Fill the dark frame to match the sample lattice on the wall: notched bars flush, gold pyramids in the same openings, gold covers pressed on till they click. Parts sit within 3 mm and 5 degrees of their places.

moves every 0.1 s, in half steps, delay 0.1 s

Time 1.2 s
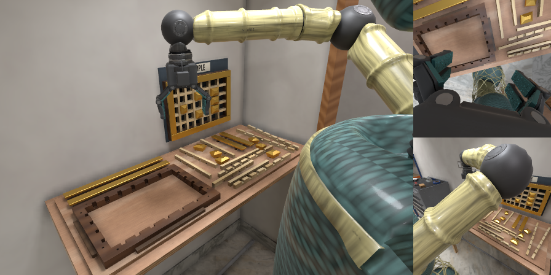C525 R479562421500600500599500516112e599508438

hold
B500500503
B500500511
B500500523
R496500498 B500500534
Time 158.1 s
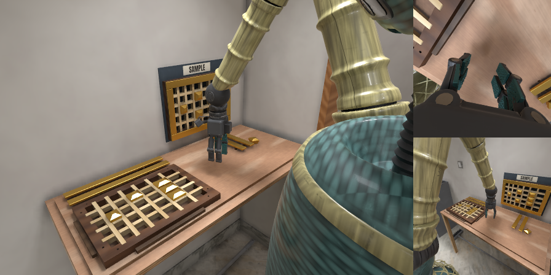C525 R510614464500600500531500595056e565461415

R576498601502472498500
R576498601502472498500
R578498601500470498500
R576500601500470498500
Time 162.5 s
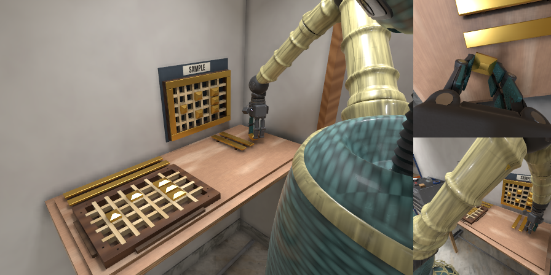C525 R554617521501600500473500596041e603481444

R457448445500514498500
R439466421500520498500
R425486407500522500500
R423496403500524500500
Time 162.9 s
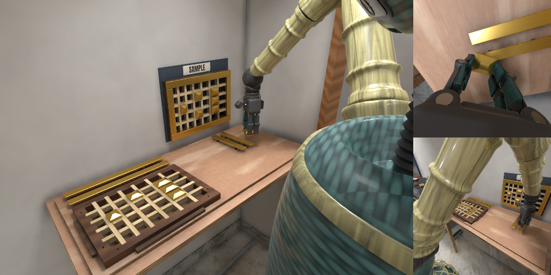C525 R543610508502600501484500599041e596473436

R425500403500524502500
R423500401498524502500
R420498399498526502500
R423500401498526500500
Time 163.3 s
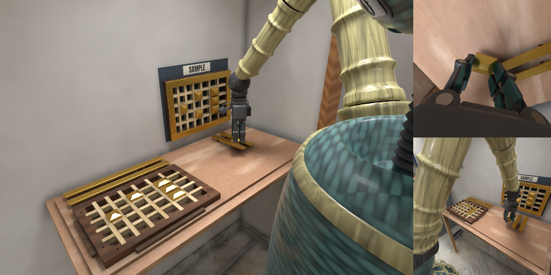C525 R524610484501600501506499600041e574463421

R421500401498524500500
R421500401500524502500
R421498401500524502500
R423498401498524502500
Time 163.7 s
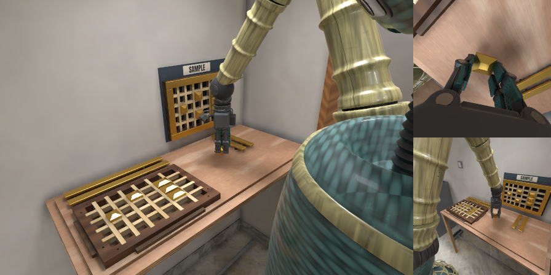C525 R509610465502600501522498598041e561460410

R423500401498524502500
R421500403498524502500
R421500401498524502500
R423500401500526502500
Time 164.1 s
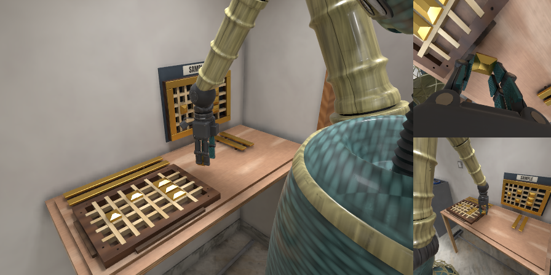C525 R489611441502600501542498591041e543458390

R423498401500526502500
R421498401498524502500
R419498401498524502500
R419500403498524502500
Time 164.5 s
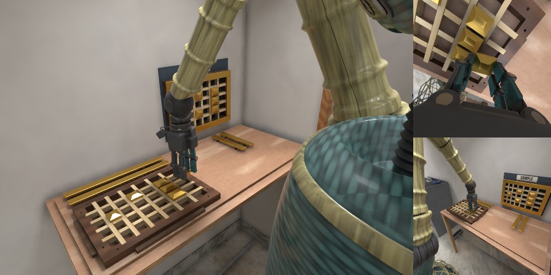C525 R474611422501600502556498583041e533459376

R421500401498524502500e469510448
R425500405498524502500e484508482
R431504415498522502500e486508504
R449518441498514502500e480512520
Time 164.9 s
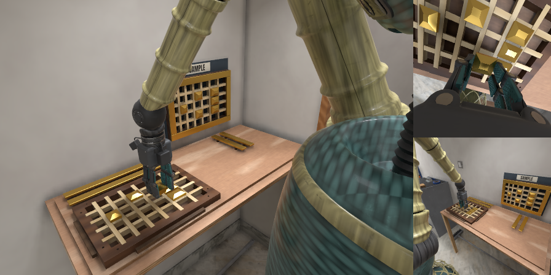C525 R456612400502600502572498569041e524462363

R467532462498508502500e476514530
R484530484498504502500e483512534
R494522496e488508528
R498512498e496504524
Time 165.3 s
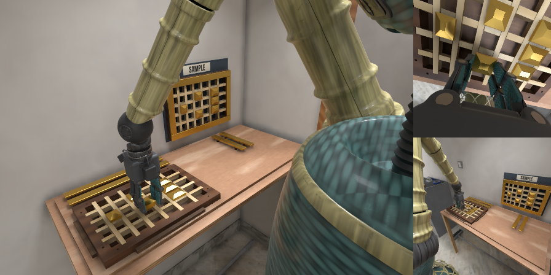C525 R452618395501600501575499566041e520464368

R500508498e498502518
Re500500510
hold
hold
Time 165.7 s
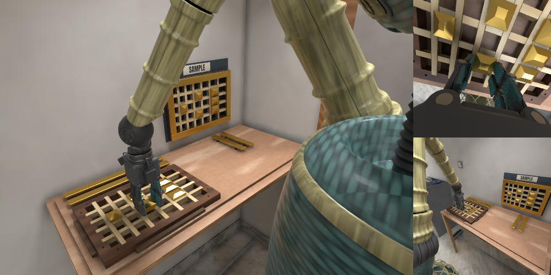C525 R452619394501600501575499567041e520465371

hold
hold
R502500502
hold
hold
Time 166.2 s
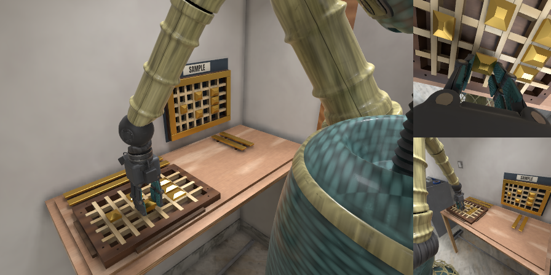C525 R452619395501600501575499567041e520465371

hold
R500504498
R500508498
R500510500
R500510500
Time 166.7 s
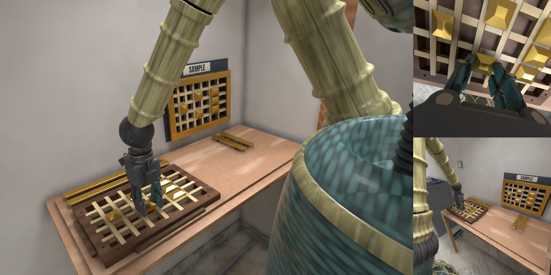C525 R452620394501600501575499567041e519465371

R502512500
R500514500500502500500
R500512500
R500508500
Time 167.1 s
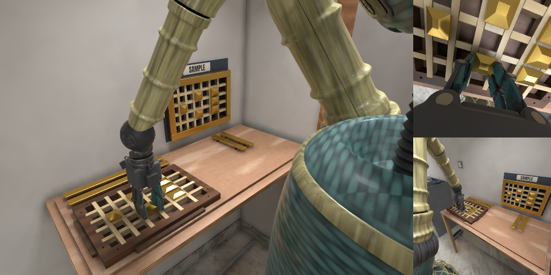C525 R452623395501600501575499566041e517466372

hold
hold
R500504500500500498510
R500502500
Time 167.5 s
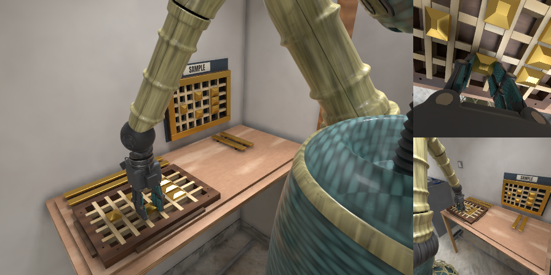C525 R452623395501600501575499566041e517467372

hold
hold
hold
hold
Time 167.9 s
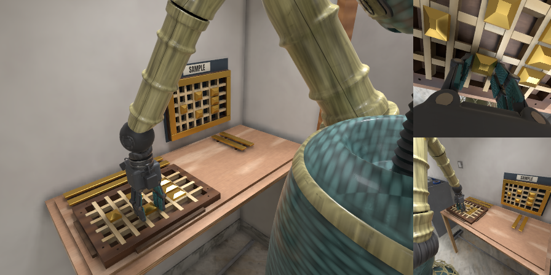C525 R452623395501600501575498566051e516467372

hold
R500488500
R498474502500496500500
R486462516500484500500
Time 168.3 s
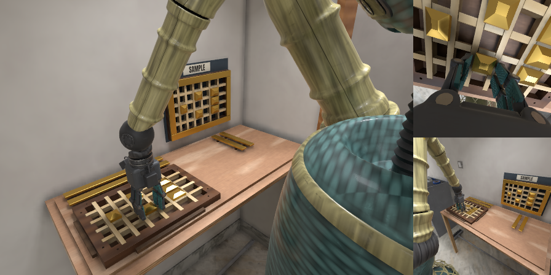C525 R452622395501600501575498566051e517466372

R473456534500472500491
R455470563498452500500
R439488583498434500500
R429500595500428500500
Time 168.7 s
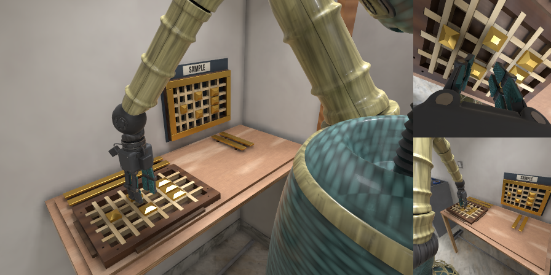C525 R444614405501600500552499585042e521465381

R429502593500426500500
R429498591500424500500
R427500595500426502500
R427502595500426502500
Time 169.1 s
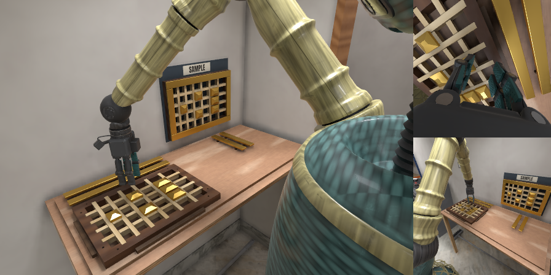C525 R427614429502600500491500600042e518480413

R429502593500426502500
R433502587500430502500
R441508577500438502500
R459524551502456502500
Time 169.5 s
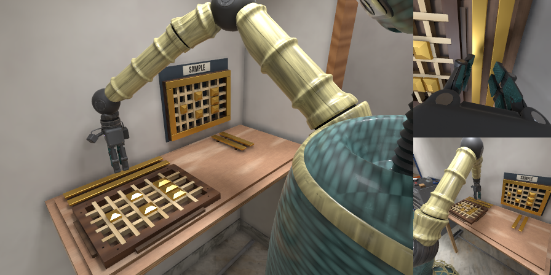C525 R414614447502600500446501584042e515492429

R478538524502478502500
R490532504502492502500
R498522498
R500514496
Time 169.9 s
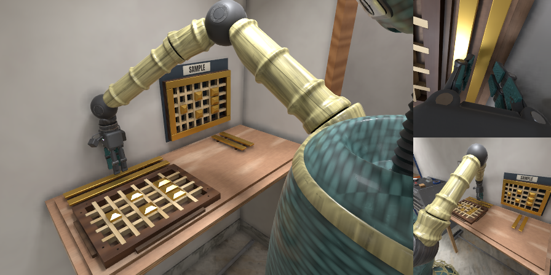C525 R409622452501600501434500575042e511502435

R498508498500500500500
R498502498
hold
hold
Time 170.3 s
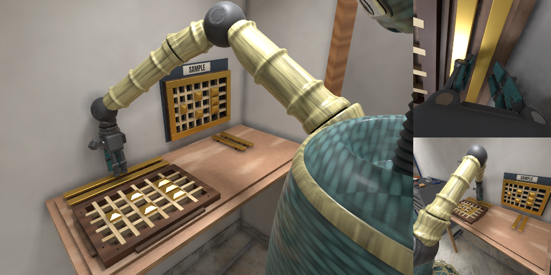C525 R409623452501600501434501575042e510502435

hold
R500506498500500502500
R502512498
R502514498
R500512500
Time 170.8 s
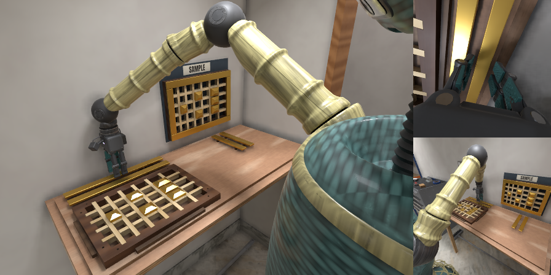C525 R409624451501600501433500575042e510503435

R500510502
R500506500
hold
hold
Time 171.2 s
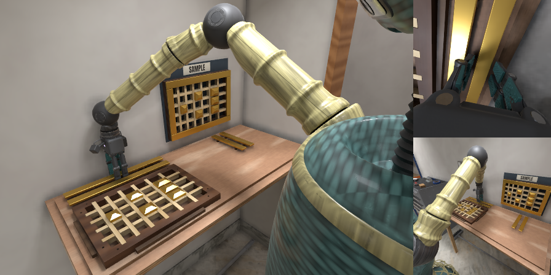C525 R409626452500600501433500575042e510504436

R502500500
hold
R500500500
hold
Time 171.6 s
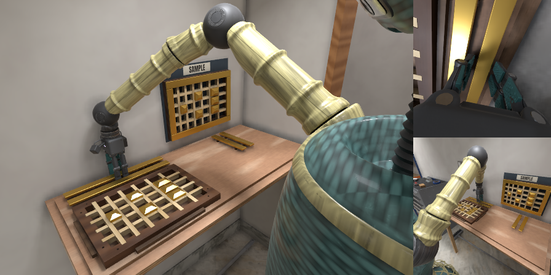C525 R409626451500600501434500575042e510504436

hold
R500500498
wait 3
R500500500502500500460
R500500500502500500460
R498498500500500500464
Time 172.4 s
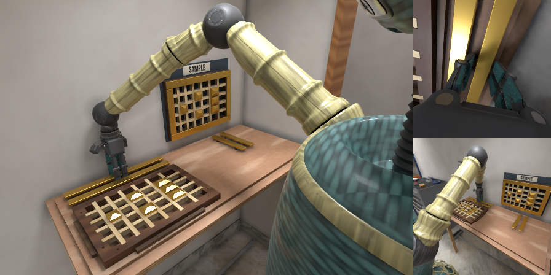C525 R409627451500600501433499575029e509503435

R500498500
R500492500
R500482498
R500466498
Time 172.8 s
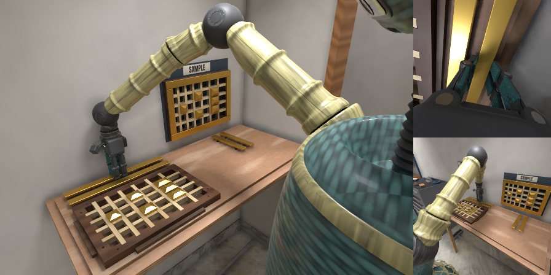C525 R409626452501600501433500575029e510503435

R502452498e520482500
R514446484
R535448459
R555458437
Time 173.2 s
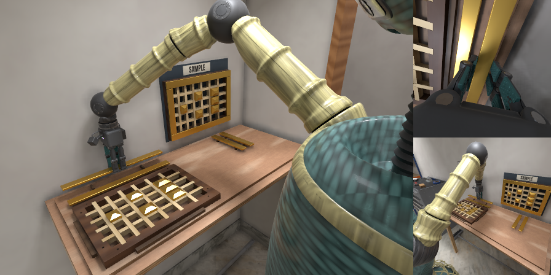C525 R411617450500600501434500575029e514499434

R569478421
R565504429
R547526449
R526534470
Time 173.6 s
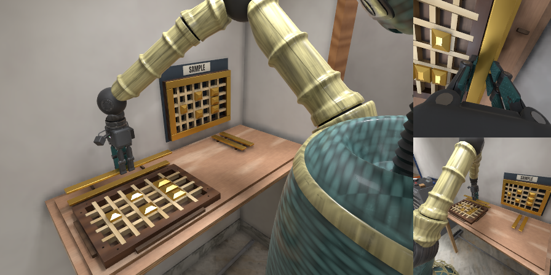C525 R425613434500600502434499575029e523485427

R510530486
R502520496
R502512500
R502506500
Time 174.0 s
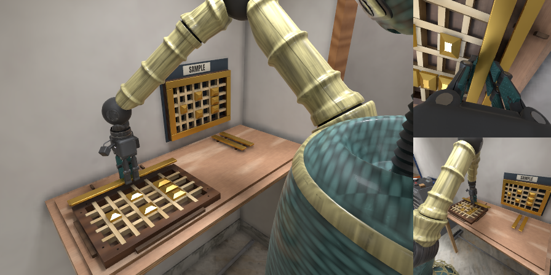C525 R427618431500600501433500575029e522486427

R500502500
R498500498
hold
hold
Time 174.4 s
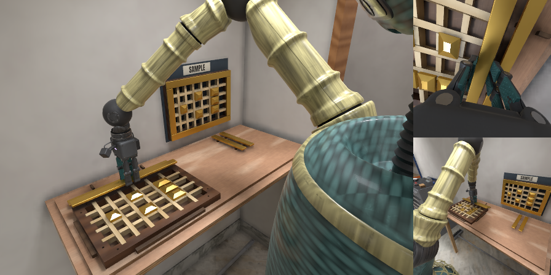C525 R427619431501600501433500575029e521486427

hold
hold
R504498502
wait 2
R500500500
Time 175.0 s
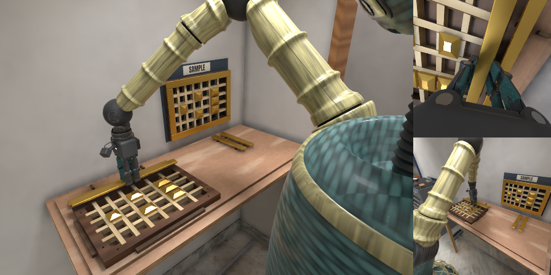C525 R428619431500600501434499575029e522486427

hold
R500500500
R500504500
R498508500
R498510500
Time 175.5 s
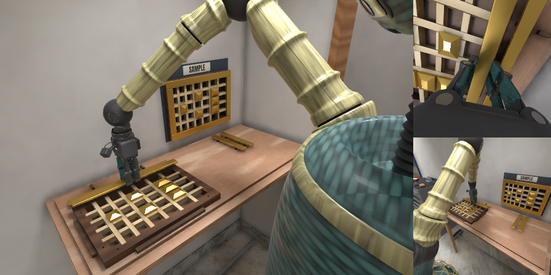C525 R428620431501600501433500575029e521487427

R500508500
R500508498
R500510498
R500510500
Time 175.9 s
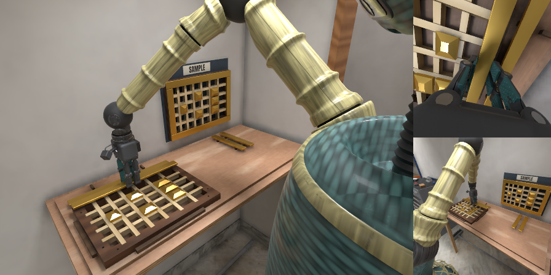C525 R428622431501600501433500575029e520487427

R500506500
R500504500
hold
hold
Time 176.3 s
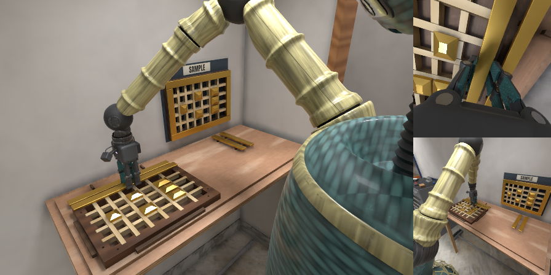C525 R428623431501600501433500575029e520488427

R500510500
R500514500
R500520500
R500524500
R500526500
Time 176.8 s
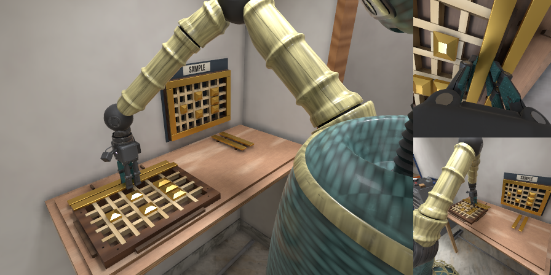C525 R428623431500600501433499575029e519488427

R498526500
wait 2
R498518500
R498510500e500506508
R498504500e502504508
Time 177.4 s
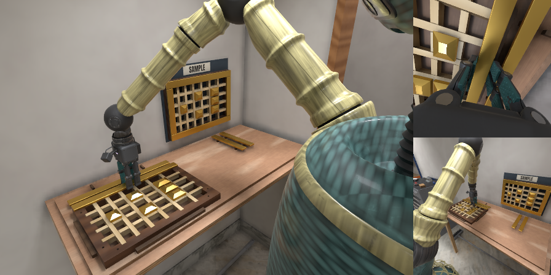C525 R428623431500600501433499575029e519488427

R498498500e500500502
R498496500e500498500
R500494500
hold
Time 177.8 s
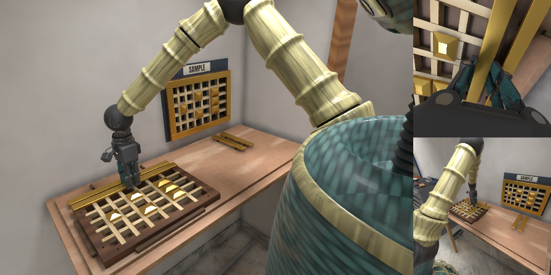C525 R427623431500600501433499575029e520488428

hold
R500496500
R500500500500500500510
hold
hold
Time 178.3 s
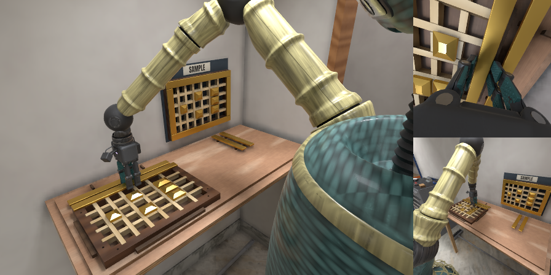C525 R427623431500600501433499575039e520488428

hold
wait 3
R500492498
R498480500
R490462508
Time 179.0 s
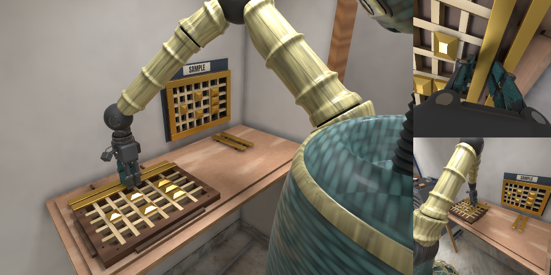C525 R427621431500600501433499575039e521487428

R480454520500500500505
R467472539
R457500549
R465524539
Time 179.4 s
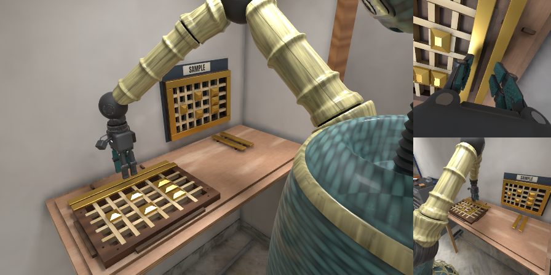C525 R421616439501600501433500575044e520490430

R482534520
R494530506
R498520502
R500514500
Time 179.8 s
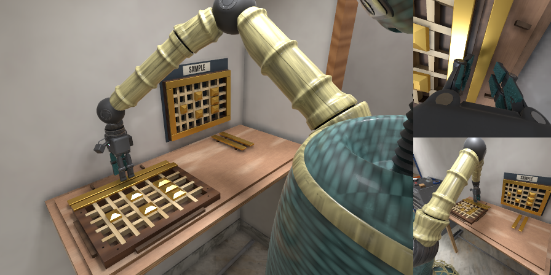C525 R418622442501600501433500575044e516494432

R500508500
hold
R500500500
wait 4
R500500498
hold
hold
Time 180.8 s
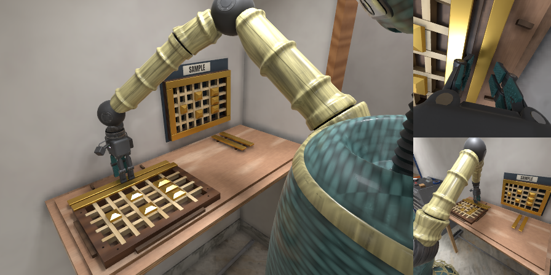C525 R418623442500600501433500575044e516495432

hold
R498506498
R498512498500502500500
R498514500
R500510500
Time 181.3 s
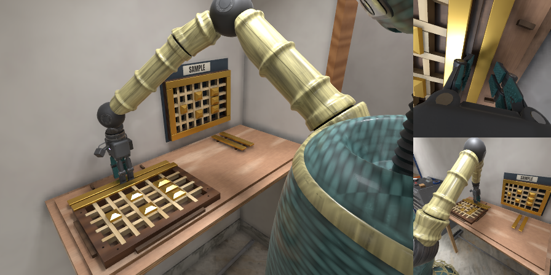C525 R418625442501600501434500575044e514496432

R500508500
R500506500
hold
hold
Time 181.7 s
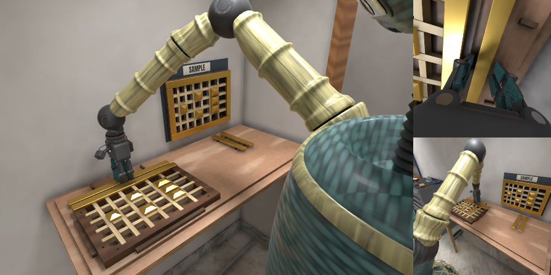C525 R418627442501600501434500575044e514497432

hold
R500498498500500500460
R500500500500500500460
R500500500500500500460
R500500500500500500470
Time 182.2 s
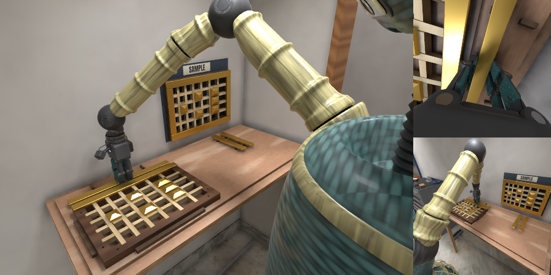C525 R418627442500600501434500575029e514497432

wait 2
R500494500
R500484500
R502470498
R502456498
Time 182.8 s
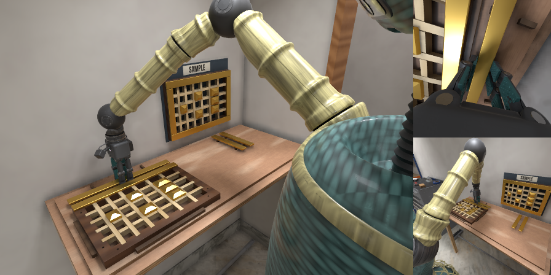C525 R418624442500600501434500575029e515495432

R510448486
R528446468
R547456445e544452479
R567474425
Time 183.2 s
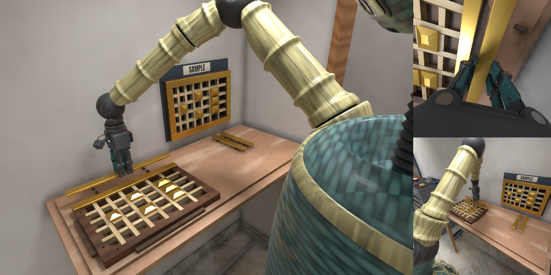C525 R422614437500600501434499575029e523486428

R575492415
R577498411
R579498411
R579498411
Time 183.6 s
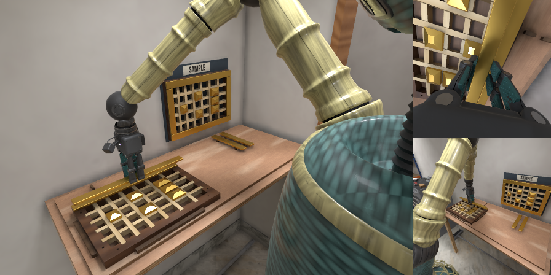C525 R436612421500600502434499575029e530477421

R579500411
R579500411e533464459
R575502415
R571504421
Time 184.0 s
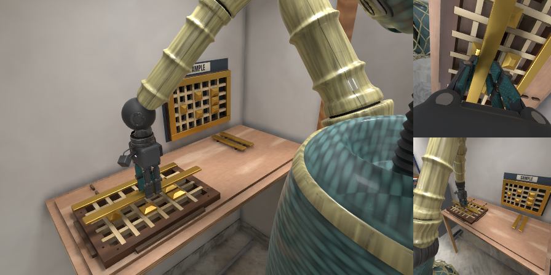C525 R454612401500600502434499575029e537467410

R555514437
R535528459
R516532480
R506526492
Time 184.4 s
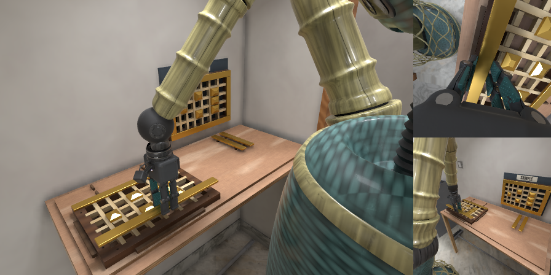C525 R466616387500600501434499575029e538463401

R502516498
R500508498
R498504498
hold
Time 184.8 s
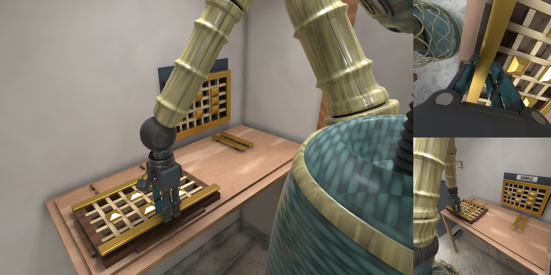C525 R467619386500600501434500575029e536464401

R500500500
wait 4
R500500502
hold
hold
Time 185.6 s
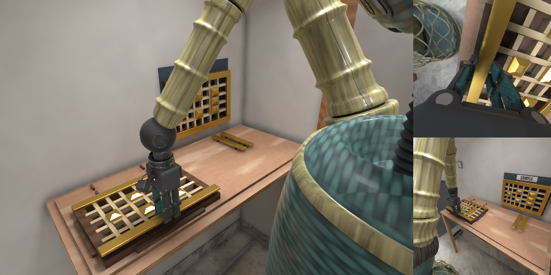C525 R467620387500600501434500575029e536464401

R502498500
hold
R500500500
R500504500
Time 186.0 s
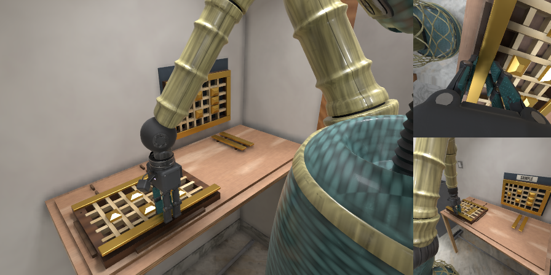C525 R467619387500600501434500575029e536464401

R500508500500498500500
R500508500
R500508500
R500508500
